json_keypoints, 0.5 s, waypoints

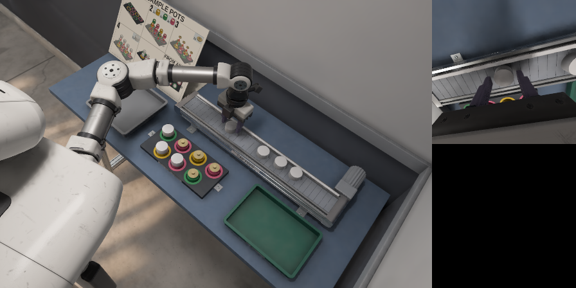R 741 -231 90, -1 1 -100, -29 -96 0, 52. Base. Camera 39 -418 1004, 54 18 -82, 42 -91 8
{"arm": {"points": [741.8, -232.1, 210.3, 751.4, -197.1, 90.4, 730.7, -265.8, 90.2]}, "base": [0.0, 0.0, 0.000]}

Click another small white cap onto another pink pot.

{"arm": {"points": [741.8, -232.1, 208.3, 745.6, -216.3, 88.4, 736.5, -246.7, 88.3]}, "base": [-0.1, 0.0, 0.000]}
